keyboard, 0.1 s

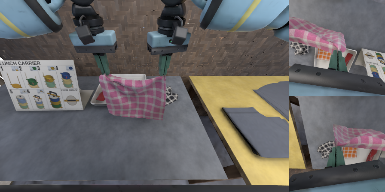R 67 187 307, -1 100 0, -96 -1 -27, 1. L -140 187 307, 0 100 0, -100 0 -1, 2. Base. Head 0 46. Camera 1307, 0 72 70, 100 0 0

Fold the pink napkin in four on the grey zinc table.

R> d2 s11 k1 q1 x1 L> d1 s11 k1 e1 x2
